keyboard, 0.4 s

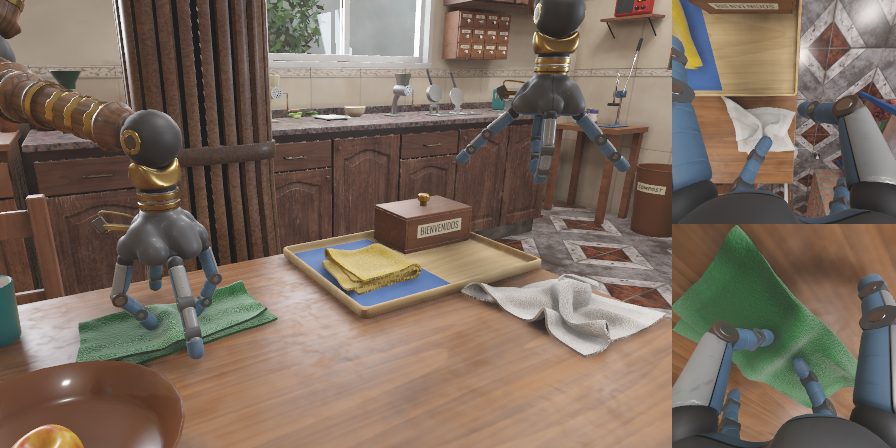R -264 368 672, 0 100 0, 84 0 54, 45, tips 0 -34 177, 127 0 172, 0 31 176, -126 0 171. L 396 177 900, -1 100 0, 27 0 96, 61, tips 0 41 179, 146 0 158, 0 -40 179, -146 0 157. Base. Camera 389, 0 30 95, 100 0 0

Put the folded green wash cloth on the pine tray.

R> f2 z3 index 7 0 -4 middle 0 1 1 ring -7 0 -3
